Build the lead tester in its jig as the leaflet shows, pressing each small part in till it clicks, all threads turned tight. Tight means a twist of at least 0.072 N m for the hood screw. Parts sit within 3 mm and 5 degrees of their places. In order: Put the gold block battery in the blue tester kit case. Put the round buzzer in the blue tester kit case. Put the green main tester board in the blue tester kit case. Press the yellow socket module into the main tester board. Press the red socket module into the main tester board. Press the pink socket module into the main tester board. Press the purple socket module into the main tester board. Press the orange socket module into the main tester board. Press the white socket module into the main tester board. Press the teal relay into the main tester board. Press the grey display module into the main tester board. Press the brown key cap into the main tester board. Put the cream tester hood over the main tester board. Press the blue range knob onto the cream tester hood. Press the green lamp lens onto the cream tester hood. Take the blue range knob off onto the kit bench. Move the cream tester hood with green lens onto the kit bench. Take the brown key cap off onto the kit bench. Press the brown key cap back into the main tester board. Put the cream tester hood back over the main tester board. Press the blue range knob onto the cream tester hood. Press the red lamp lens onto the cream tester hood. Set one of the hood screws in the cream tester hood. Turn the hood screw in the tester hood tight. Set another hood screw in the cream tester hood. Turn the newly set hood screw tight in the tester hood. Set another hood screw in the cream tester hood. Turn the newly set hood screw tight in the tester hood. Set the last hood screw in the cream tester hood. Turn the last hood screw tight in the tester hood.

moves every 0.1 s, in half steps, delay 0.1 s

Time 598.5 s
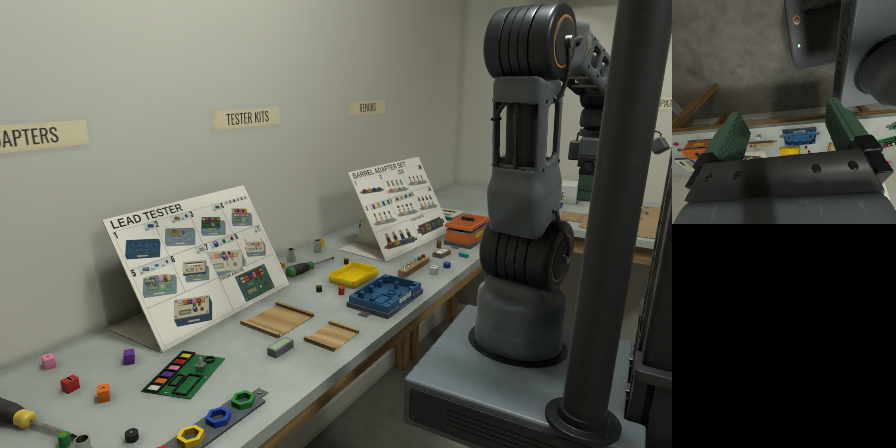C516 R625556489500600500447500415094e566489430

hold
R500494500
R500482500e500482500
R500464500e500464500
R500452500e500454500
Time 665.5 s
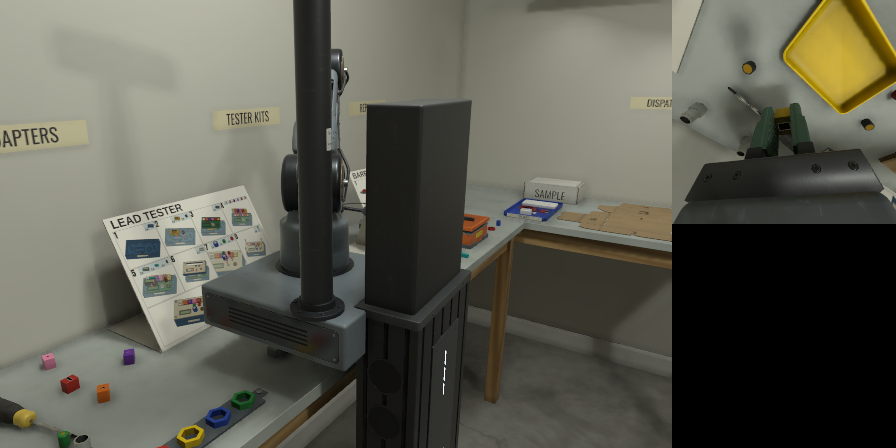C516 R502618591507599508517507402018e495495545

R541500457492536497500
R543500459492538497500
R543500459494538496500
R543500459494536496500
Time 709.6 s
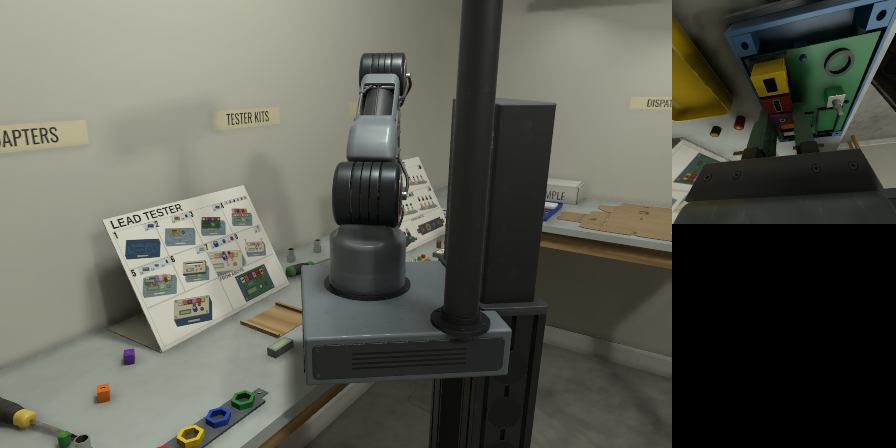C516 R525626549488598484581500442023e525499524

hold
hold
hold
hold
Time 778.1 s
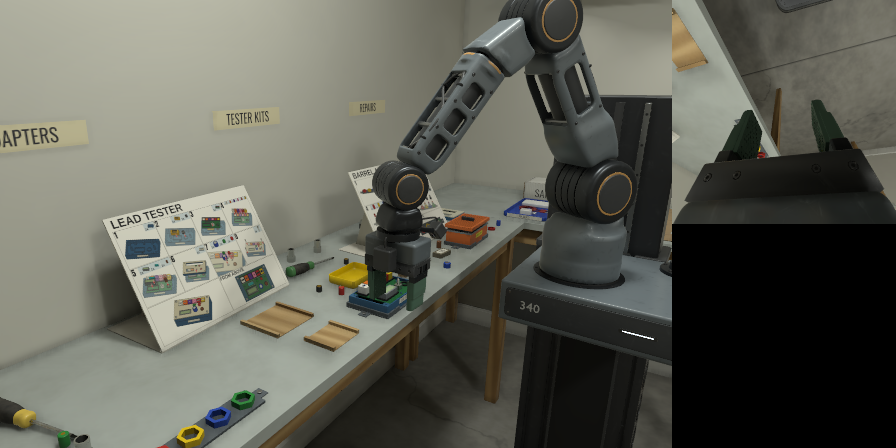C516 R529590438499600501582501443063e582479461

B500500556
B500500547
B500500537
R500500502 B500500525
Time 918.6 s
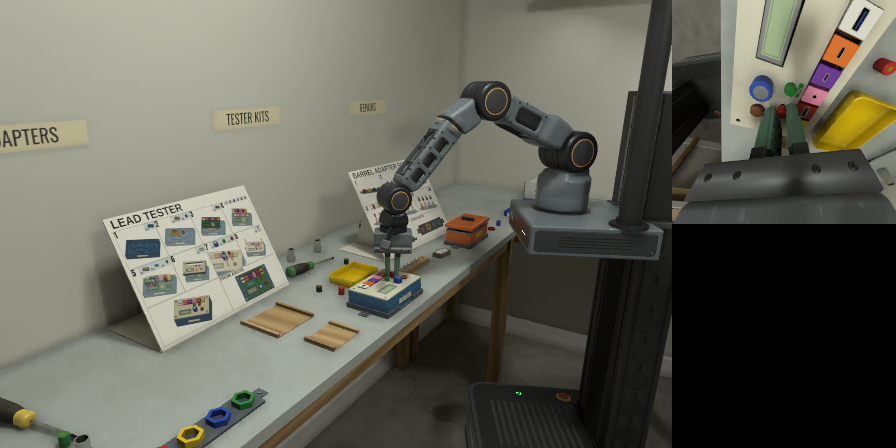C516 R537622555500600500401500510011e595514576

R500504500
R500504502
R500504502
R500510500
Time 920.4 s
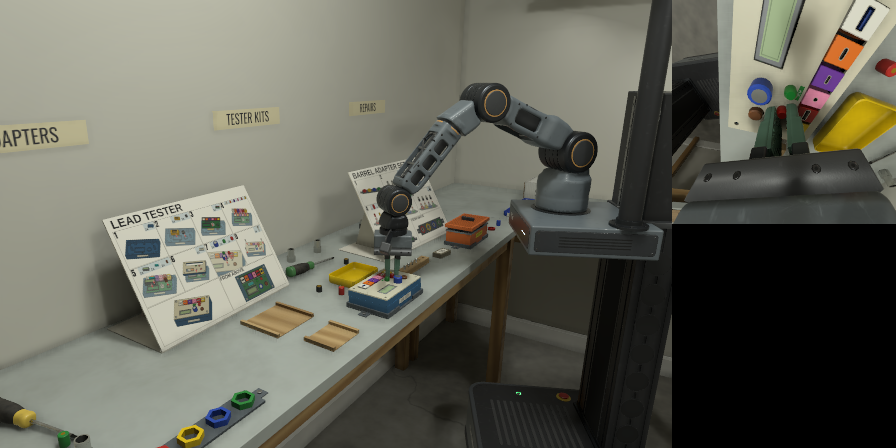C516 R537623555500600500401500510011e594515575

hold
hold
hold
hold
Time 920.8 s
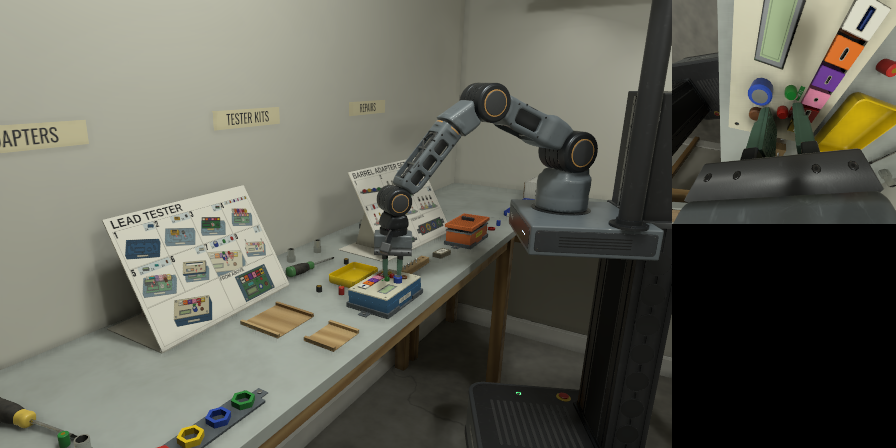C516 R537623555500600500401500510023e594514575

hold
R500486500
R502470502
R507462513
R514466525500496500500
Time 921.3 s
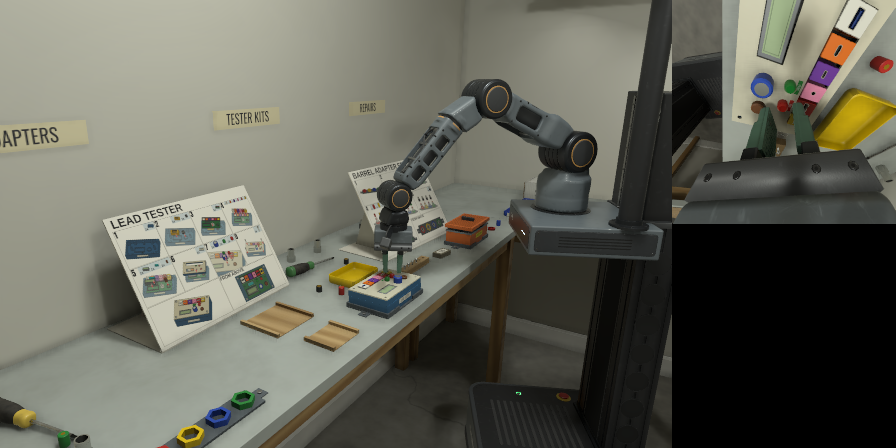C516 R537618556500600500401500510024e596511576

R517480537500476500500
R521492544500454500500
R519500540500442500500
R515502533502440498500
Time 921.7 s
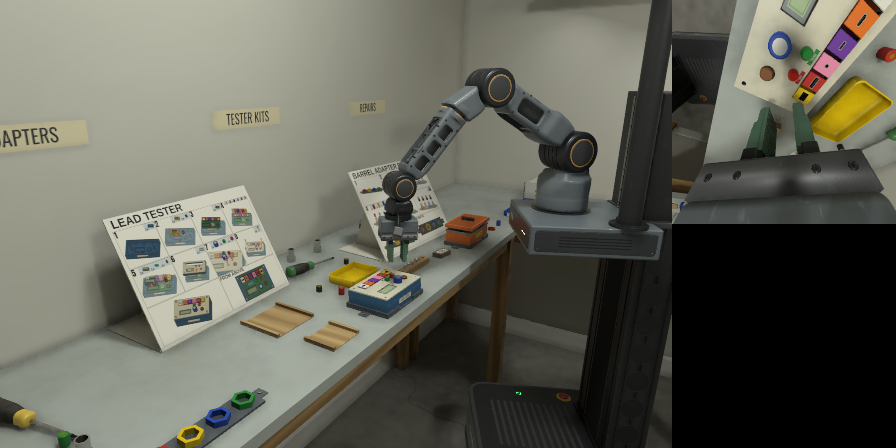C516 R542615565499600500403499477024e598505581

R514504529502438500500
R516504529500438500500
R516502531500440500500
R514502529500440500500
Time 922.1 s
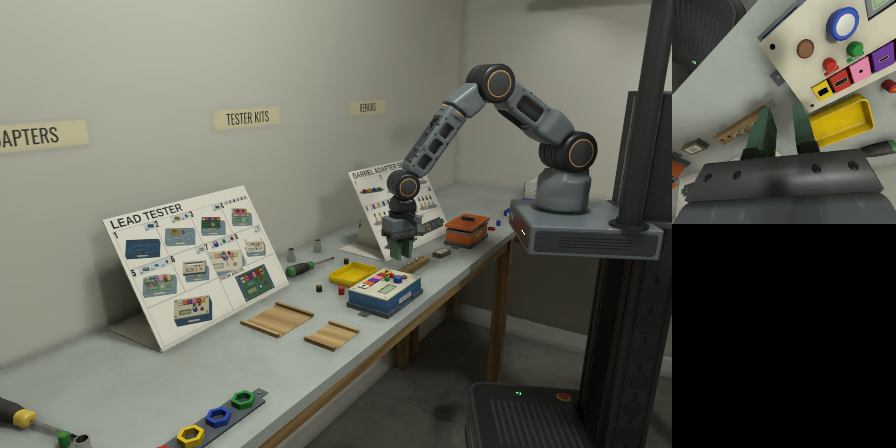C516 R545616571499600500419500441024e599502584

R514504529500438498500
R516506529500438498500
R516504529500440500500
R516504529500440500500
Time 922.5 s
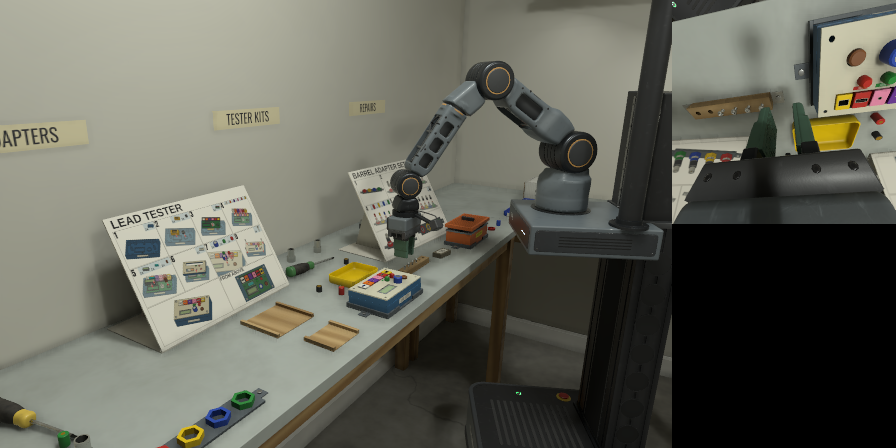C516 R548617578500600500458500409024e600501587

R514504529500438500500
R514506529500438500500
R514504531500440500500
R514504529500440500500
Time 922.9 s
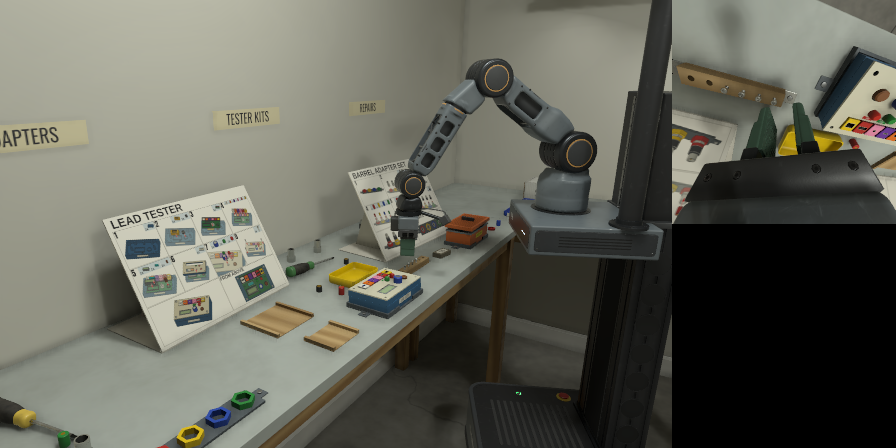C516 R551618583500600500497500400024e600500590

R516504529500438500500
R516506529500438500500
R516506529502440500500
R514506529502440500500
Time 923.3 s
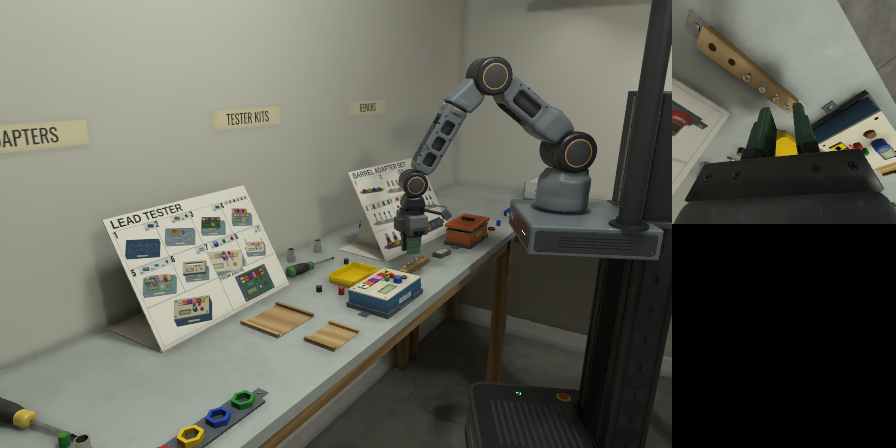C516 R555619590500600500546500411024e601498594

R514506529500440500500
R514506531500442500500
R516508531500448500500
R517512533500458500500
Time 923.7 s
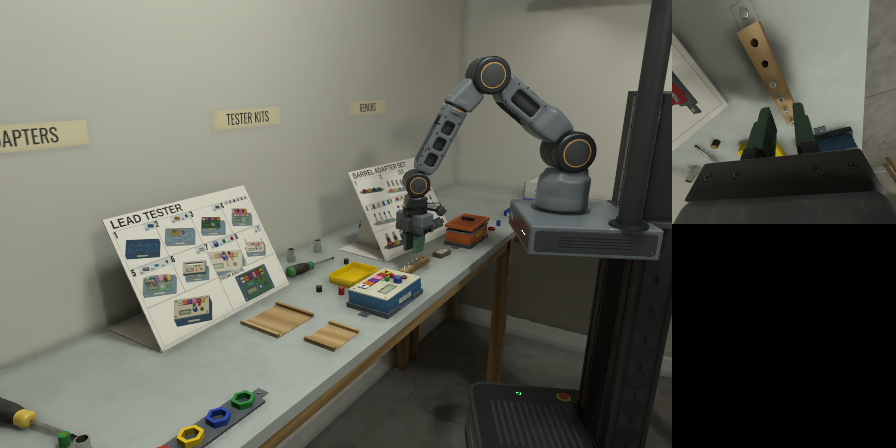C516 R557620596500600500575500433024e601498597

R514516529500476500500
R510520521
R505514510
hold
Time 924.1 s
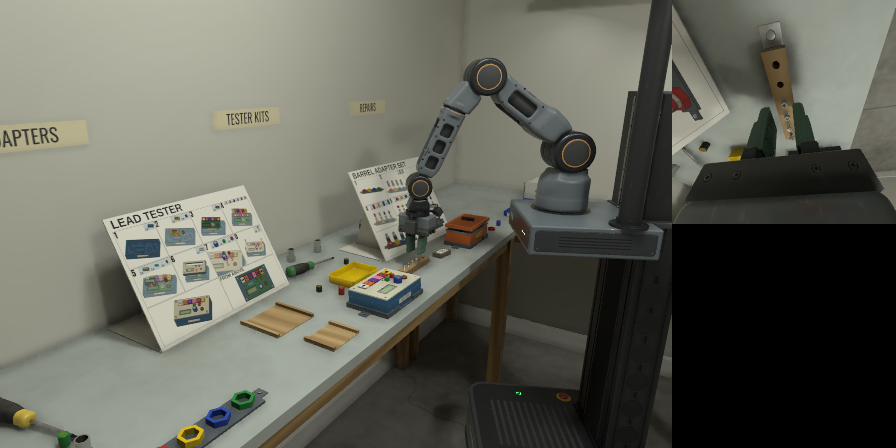C516 R560624601500600500581500442024e600499600

hold
hold
hold
R500512500
R502524500
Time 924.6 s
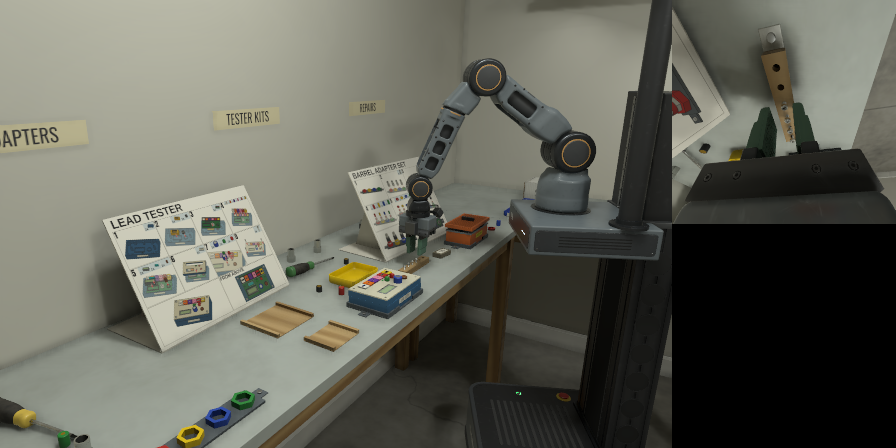C516 R560625601500600500581500442024e599500600

R502526500
R500520500
R500510500
hold
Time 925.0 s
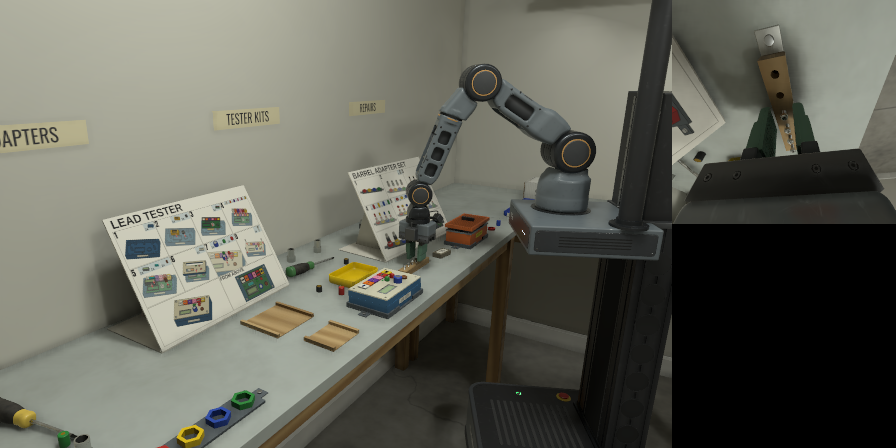C516 R560629601500600500581500442024e597503600

hold
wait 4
R500500500500498500476
hold
hold
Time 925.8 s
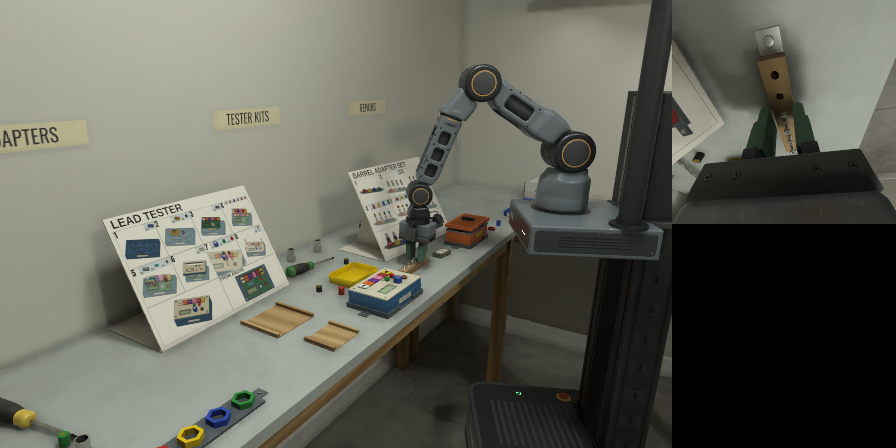C516 R560629601500600500582500442021e597503600

hold
hold
hold
hold
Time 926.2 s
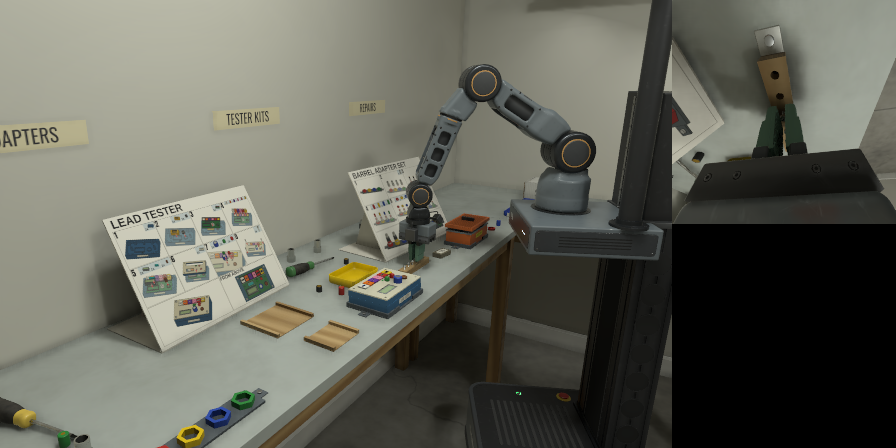C516 R560629601500600500582500442008e597503600

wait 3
R500484500
R500468500
R500460500
R498460498
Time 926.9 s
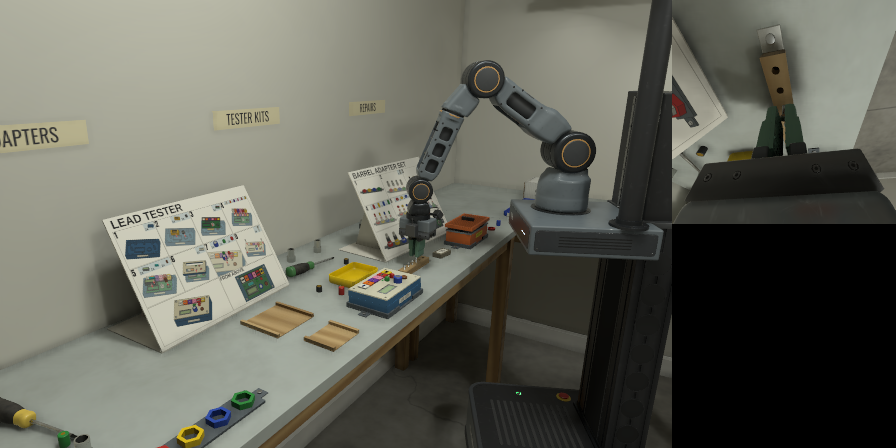C516 R560623601500600500582500442008e600499600

R495458482500490498500
R495456463500478498500
R494466453500460500500
R492480453500446500500
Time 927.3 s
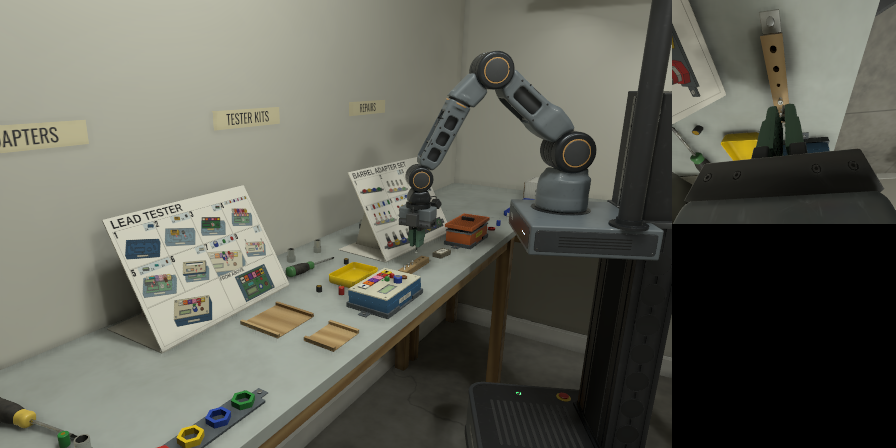C516 R559615593500600500592500461008e604494596

R491490455498440500500
R491492455498440500500
R493492455500440500500
R493494455500440500500
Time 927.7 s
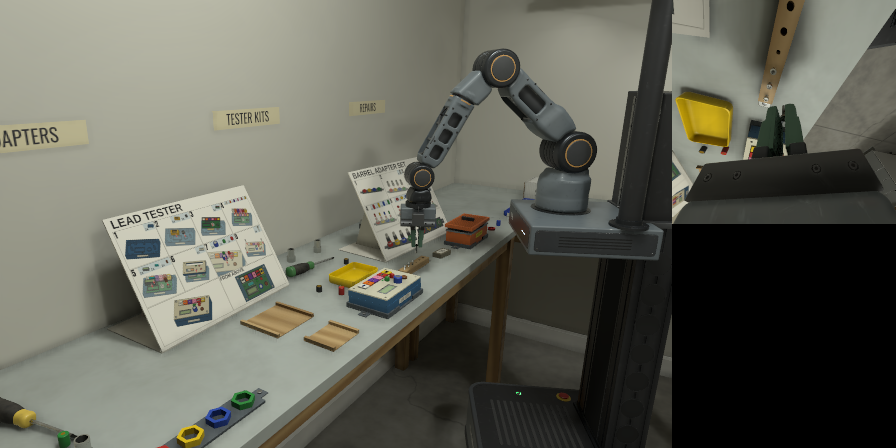C516 R557613584500600500600500505008e605494591

R491496455498438500500
R491496455498438500500
R493496455500440500500
R493496455500440500500
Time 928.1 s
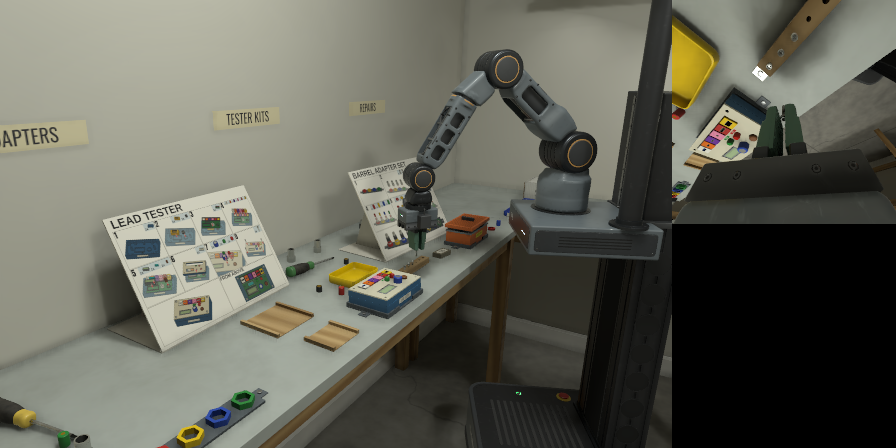C516 R556612575500600500590500544008e605495586

R493496455500440500500
R493496455498440500500
R493496455498440500500
R491498455498442502500
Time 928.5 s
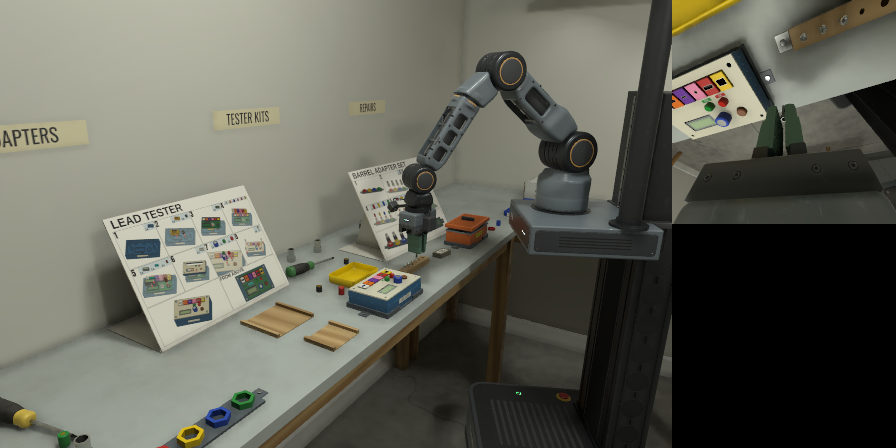C516 R554611564501600500558500582008e605496581

R493500455500448502500
R493502455500460500500
R495508461500478500500
R494512471500492500500
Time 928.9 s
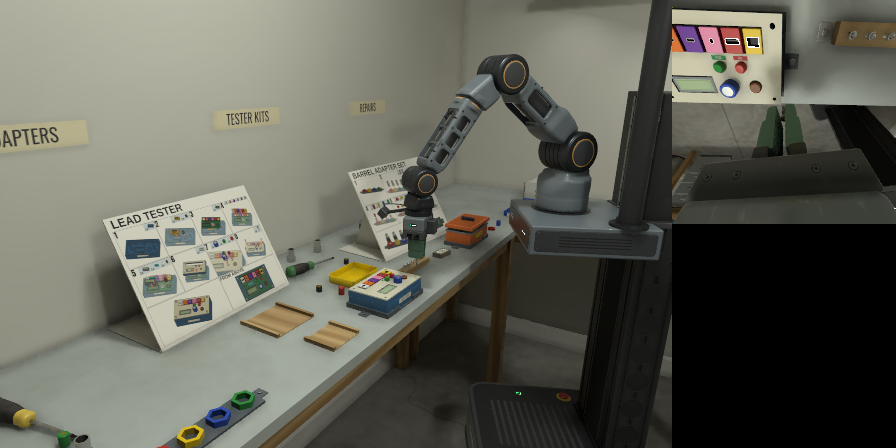C516 R553612556500600500537500593008e605499577

R497508486
hold
hold
hold
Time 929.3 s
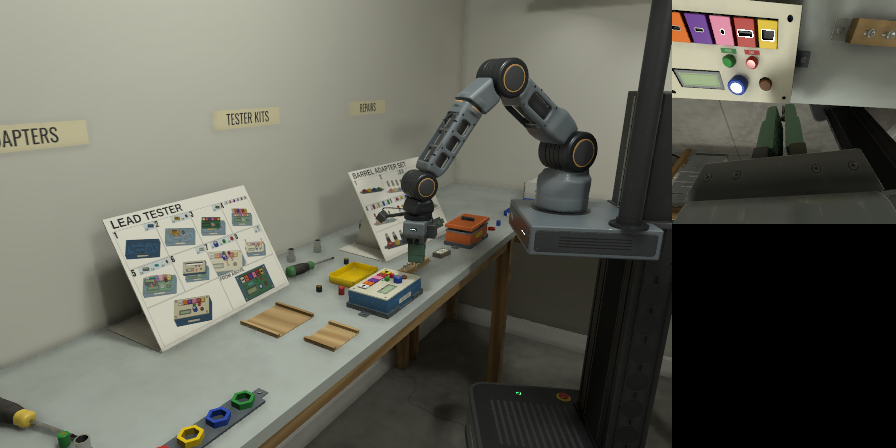C516 R552613554500600500536500593008e604500575

hold
R500512500
R500524500
R500524500500500502500
R500516500
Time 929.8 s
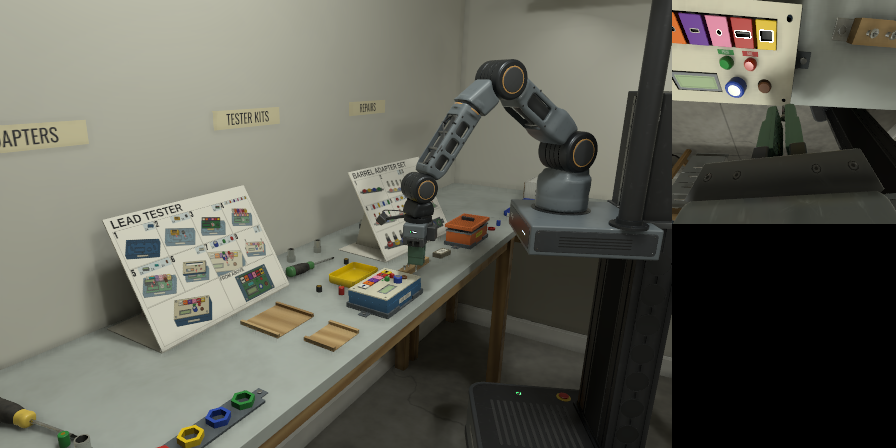C516 R552617554500600500536500593008e603502575

R502508500
hold
R500502500
hold
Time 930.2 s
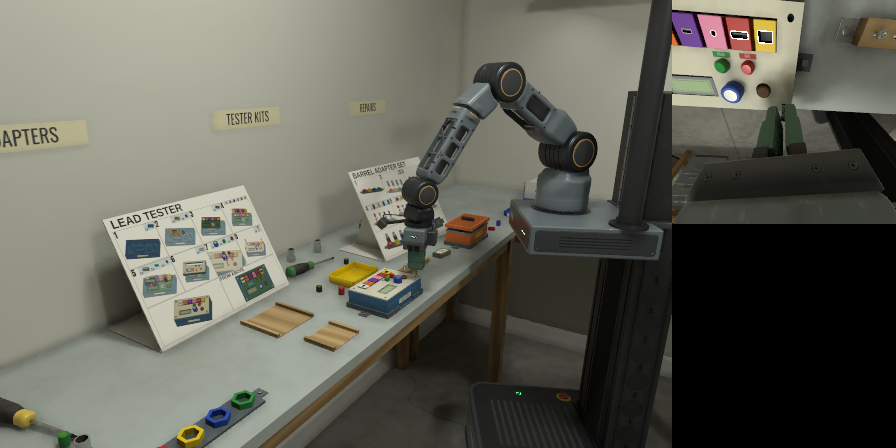C516 R552618554499600500536500593008e602503575

hold
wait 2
R500500500500498500500
hold
R500502500
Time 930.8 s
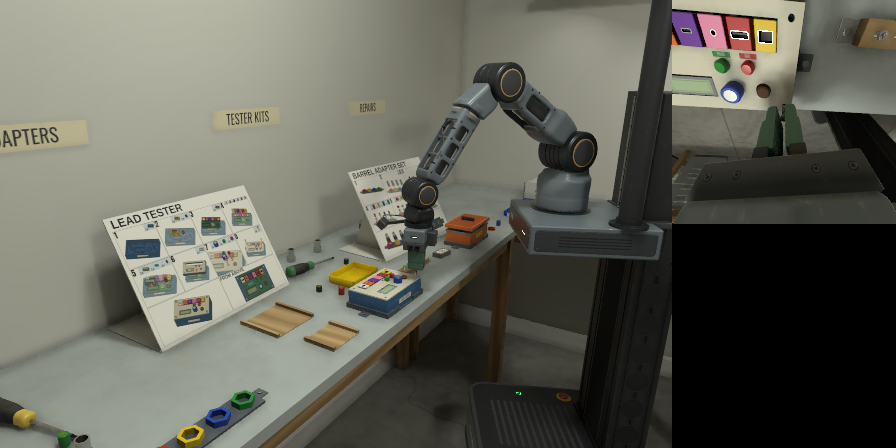C516 R552618554499600500535500594008e602503575

R500504500
R500506500
R500508500
R500510500
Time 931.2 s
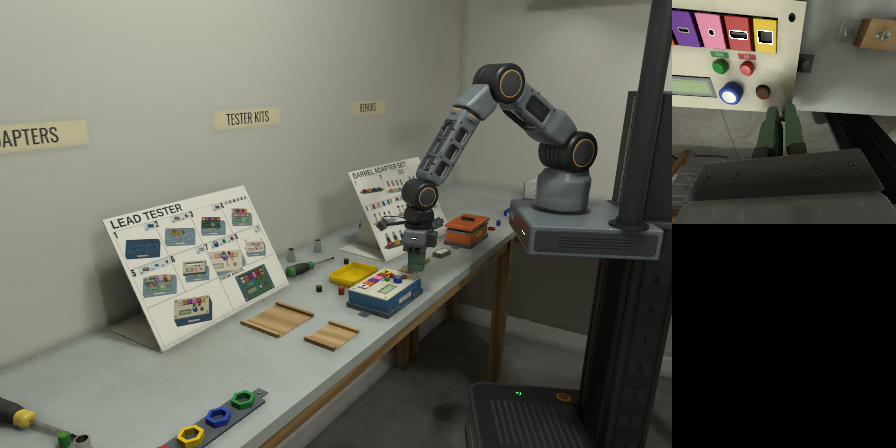C516 R552619554499600500535500594008e602503574

R500510500
R500510500
R500512500
R500512500
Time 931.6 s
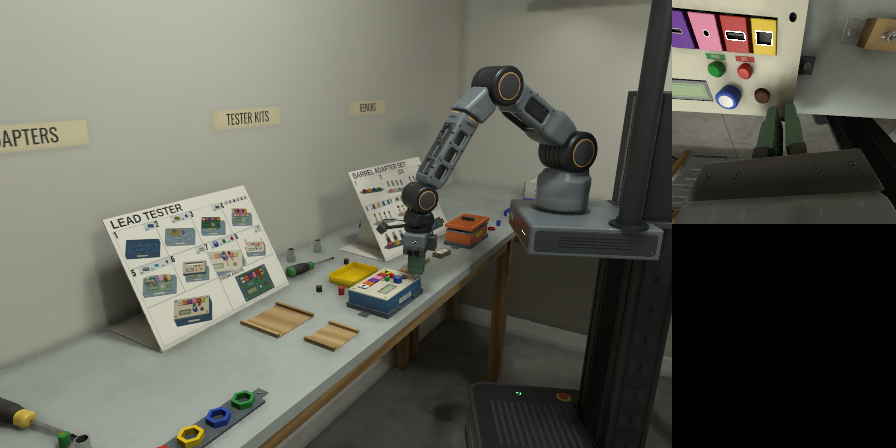C516 R552622554499600500535500594008e601505574

R500510500
R498508500
R500500500
hold
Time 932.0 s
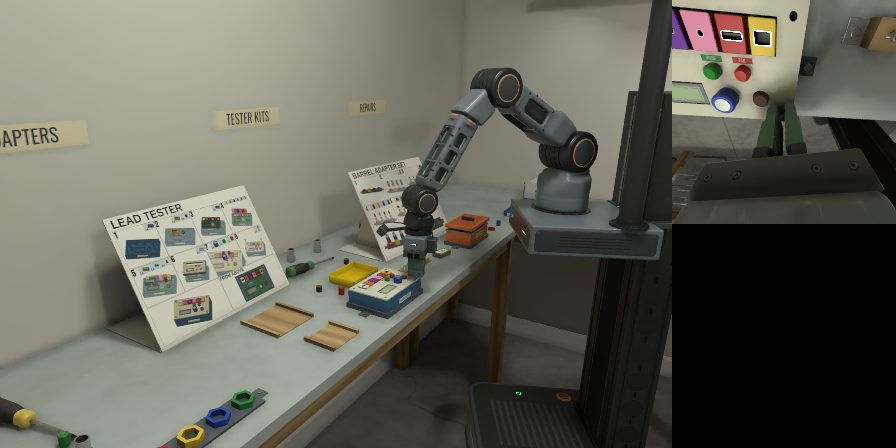C516 R552622554500600500535500594008e600506574

hold
hold
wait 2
R500500500500548500500
R500500500500596500500
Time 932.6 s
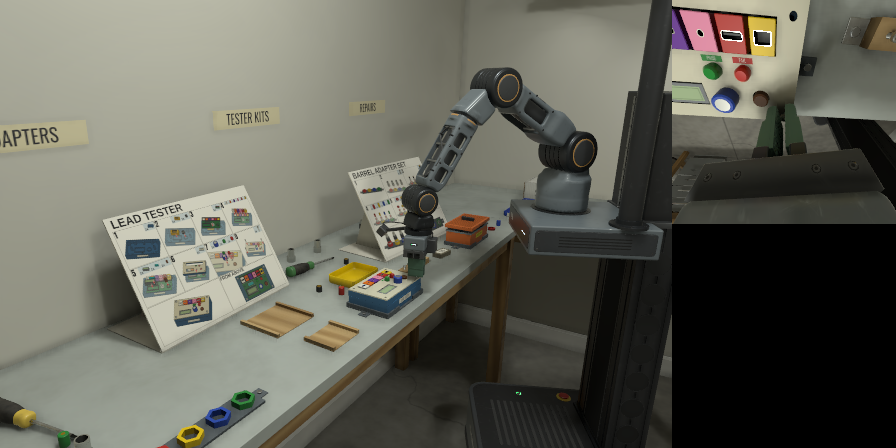C516 R552622554499600500538500592008e600506574

R500500500500616500500
R500500500500618500500
R500498500500618500500
R500498500498618500500
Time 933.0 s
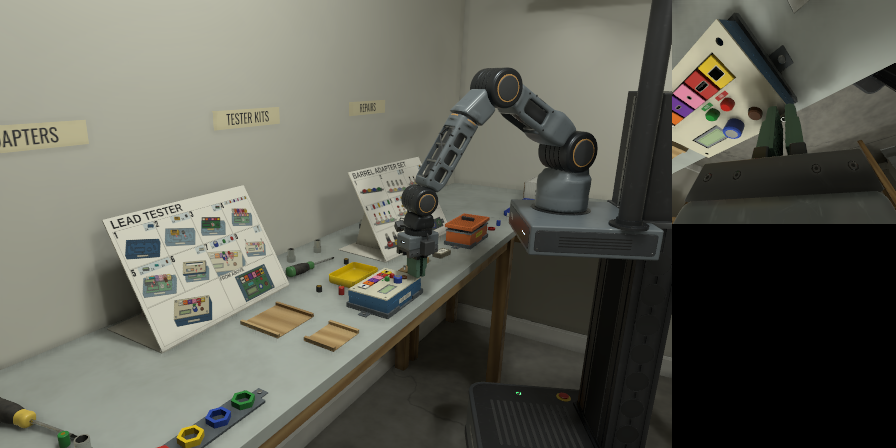C516 R552623554500600500595500532008e600506574

R500498500498618500500
R500498500500620500500
R500498500500620500500
R500498500500618500500
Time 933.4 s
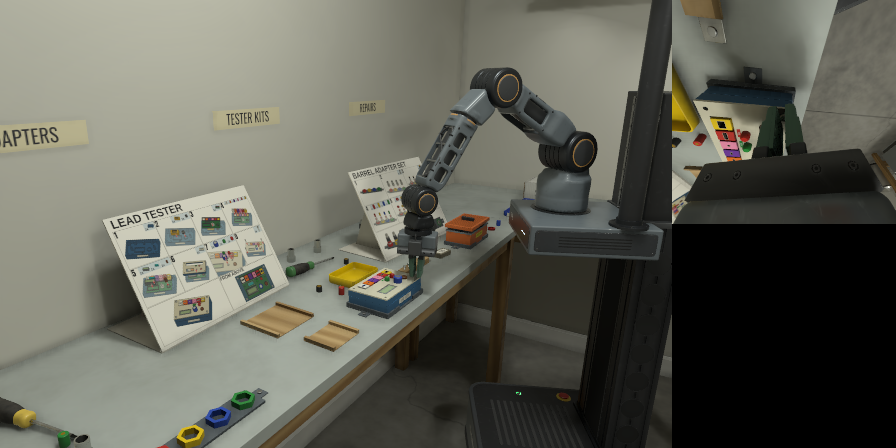C516 R552623554500600500585500448008e600506574

R500498500500618500500
R500498500500618500500
R500498500500618500500
R500498500500620500500
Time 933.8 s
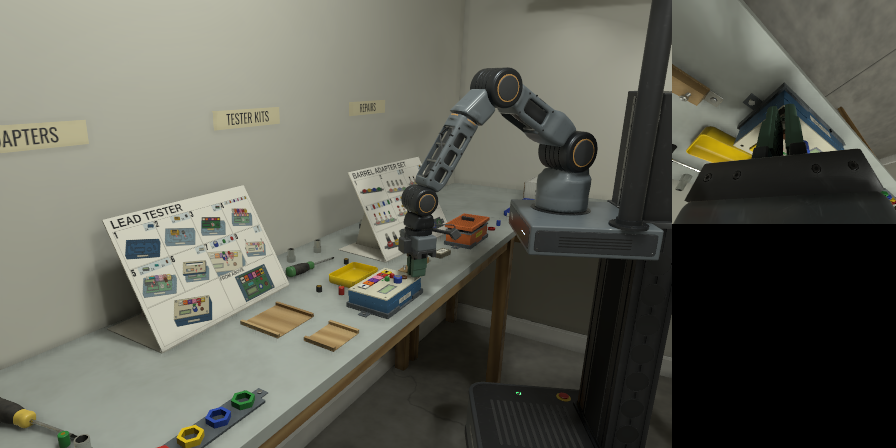C516 R552623554500600500505500400008e600506574

R500500500500620500500
R500500500500618500500
R500498502500618500500
R500498502500618502500
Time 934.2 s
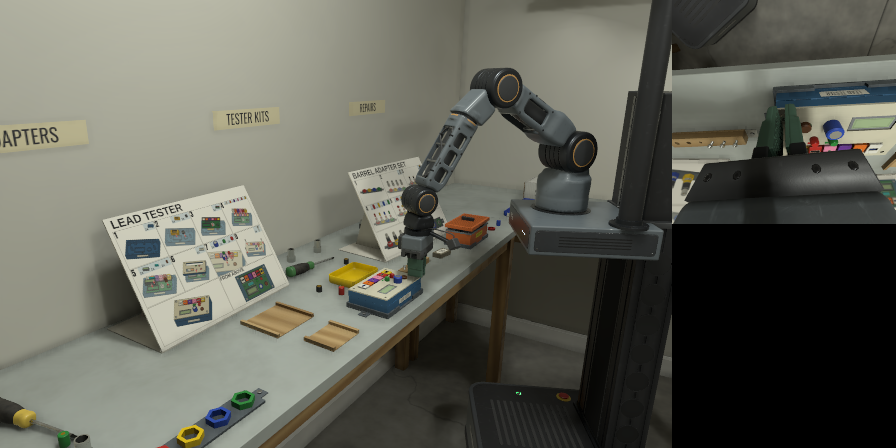C516 R552623554500600500426500432008e600506574

R500498500500618502500
R500498500500618500500
R500498500500620500500
R500498500500620500510
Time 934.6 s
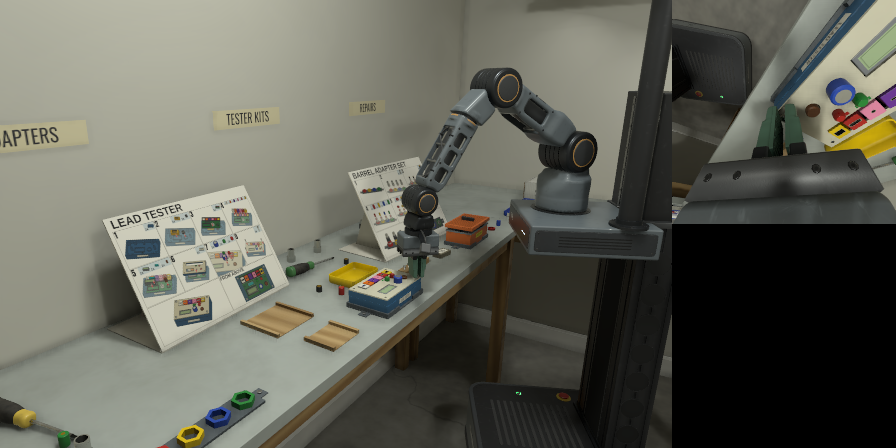C516 R553623554500600500400500502008e600506574

R500498500500620502505
R500498500500602502500
R500498500500522500500
R500498500500434500500
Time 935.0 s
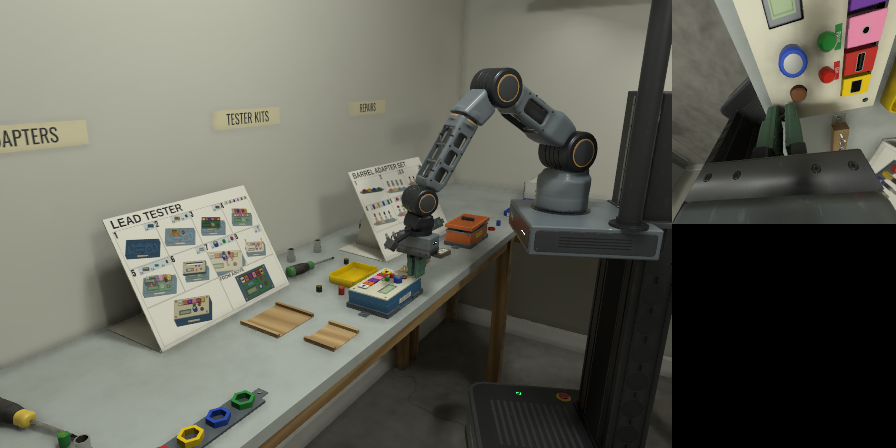C516 R552623554500600500425500566008e600506574

R500500500500390500500
R500500500500380500500
R500500502500380500500
R500500502500382500500
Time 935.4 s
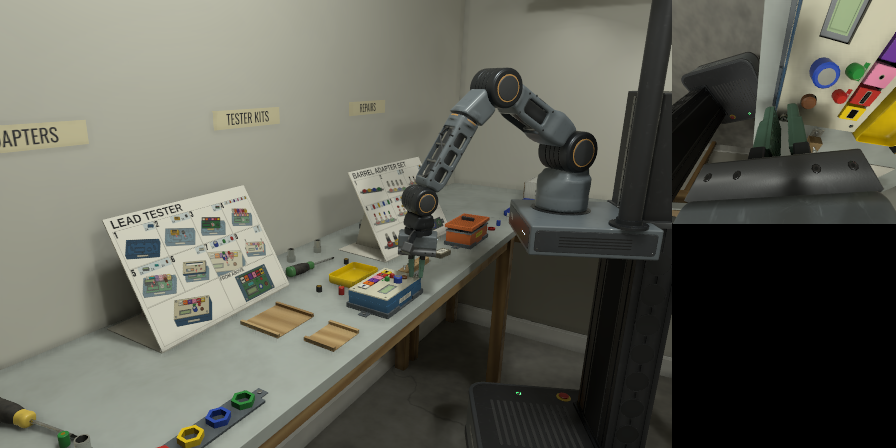C516 R552623554499600500401499488013e600506574

R500500500500382500500
R500500500500380500500
R500500500500380500500
R500502500500382500500
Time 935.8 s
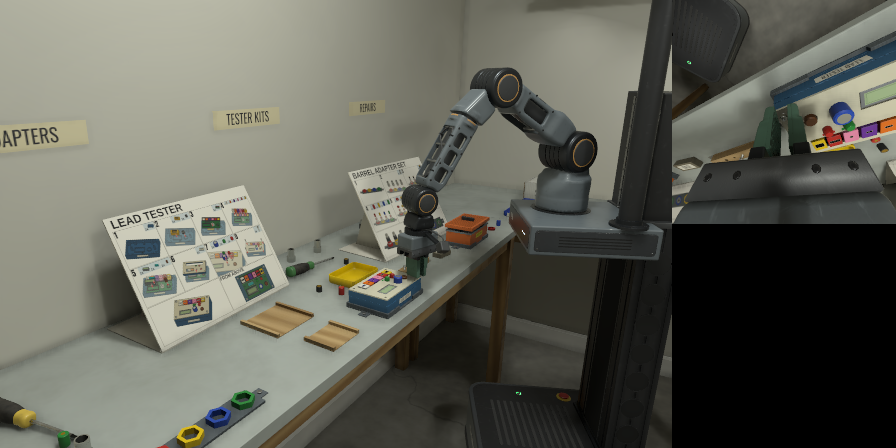C516 R552623554499600500437500423013e600506574

R500502500500382500500
R500500500502380500500
R500500500502380500500
R500500500500380500500
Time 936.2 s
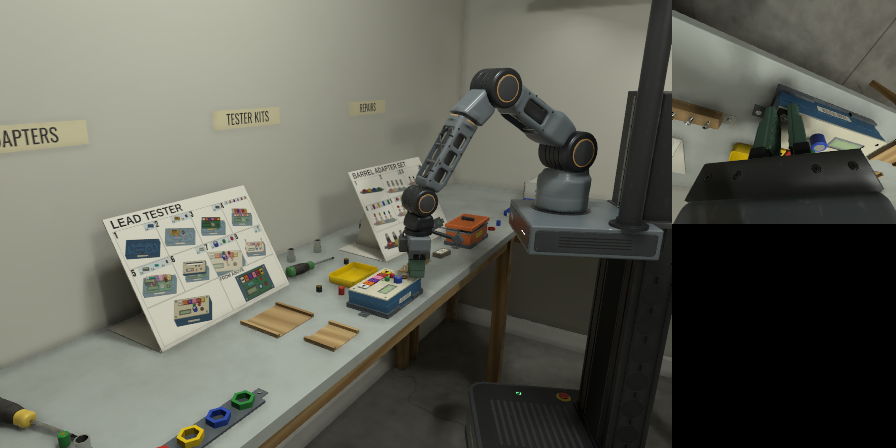C516 R552623554499600500529500404013e600506574

R500502500500382500500
R500500502500382500500
R500500500500380500500
R500500500500380500500
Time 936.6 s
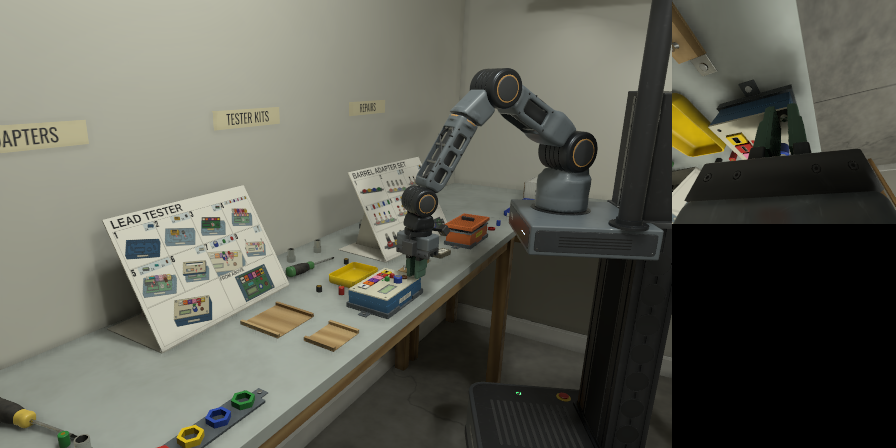C516 R552623554500600500592500462013e600506574

R500502500502382500500
R500500500502382500500
R500500500500380500500
R500500500500380500500
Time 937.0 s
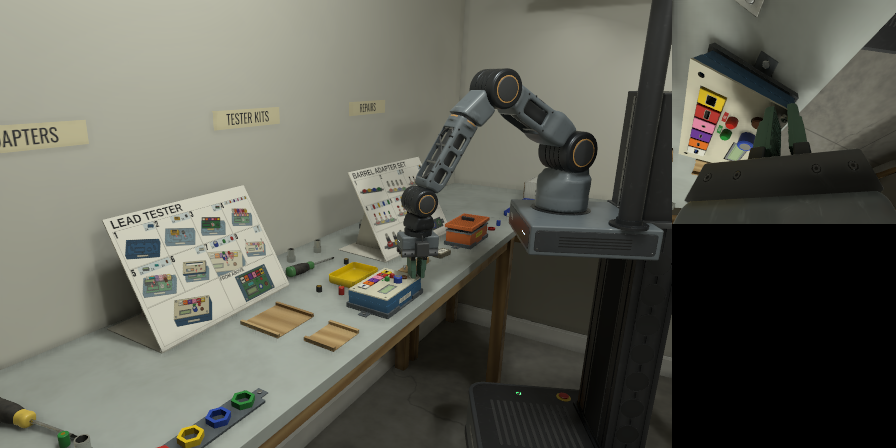C516 R552623554500600500593500536013e600506574

R500502500500382500500
R500502500500382500487
R500500502500380500500
R502500502500388500500
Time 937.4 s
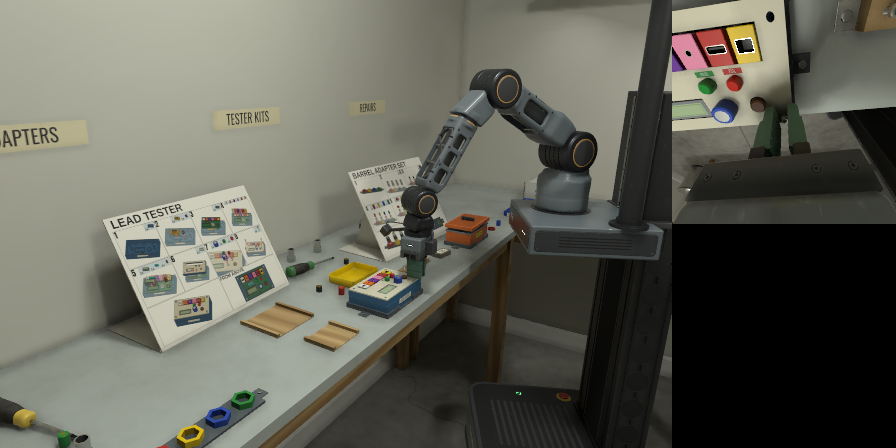C516 R552623554500600500532500595013e600506574

R502500500500430500500
R500500500500474500500
hold
hold
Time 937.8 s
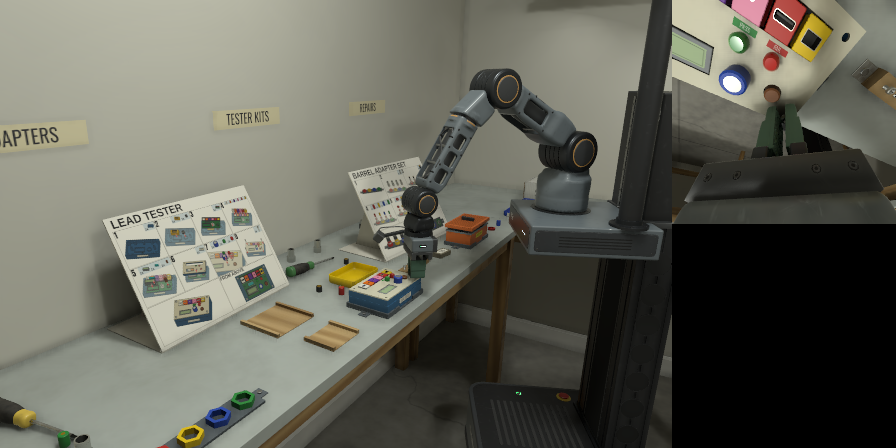C516 R553623554500600500490500599008e600506574

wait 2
R500500500500548500500
R500500500500598500500
R500500500500618500500
R500500500500618500500
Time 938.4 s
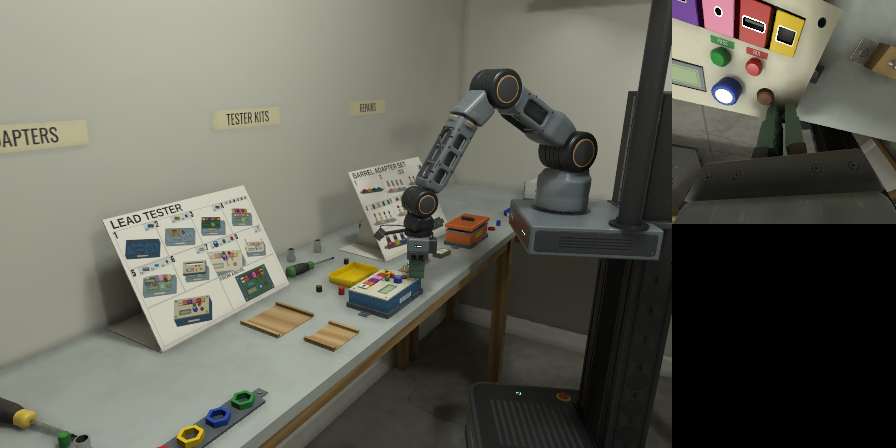C516 R553623554500600500535500594008e600506574

R498500500500618500500
R498500500500620500500
R498500500500620500500
R500500500500620500500
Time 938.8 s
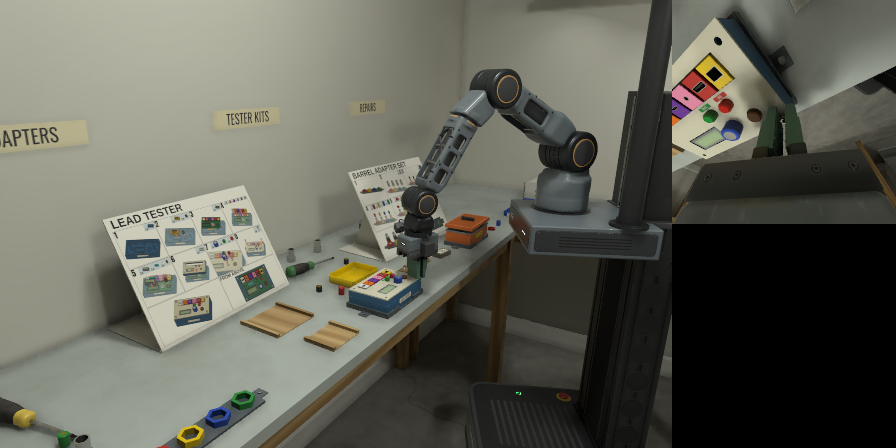C516 R553623554500600500594500533008e600506574

R500500500500618500500
R500498500500618500500
R500498500500620500500
R498498500500620500500
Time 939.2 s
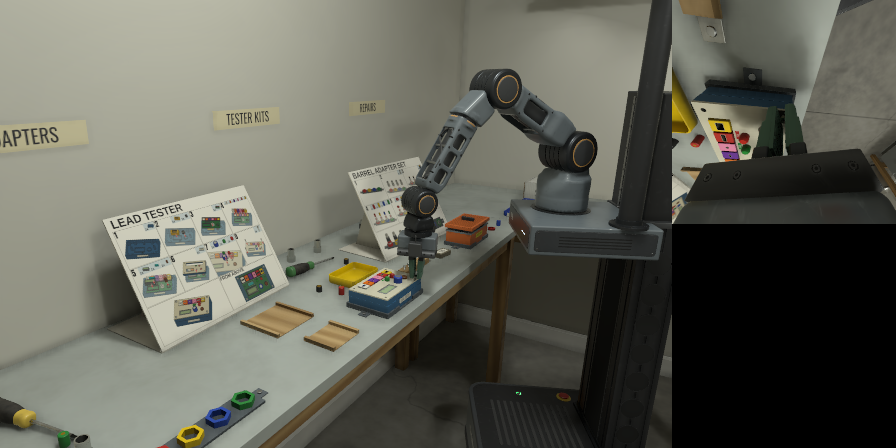C516 R553623554500600500586500449008e600506574

R498498500500620500500
R500498500500620502500
R500500500500618502500
R500498500500618500500
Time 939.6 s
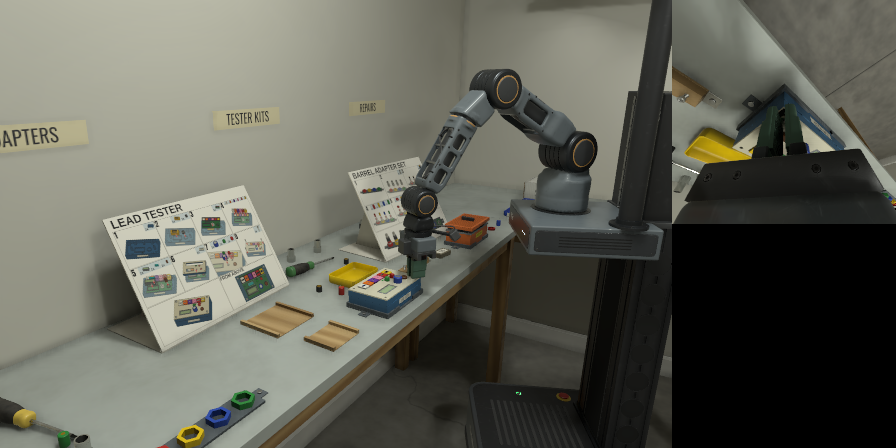C516 R552624554499600500505500400008e600506573

R500498500500620500500
R500498500500620500500
R500498500500620500500
R500500502500618500500
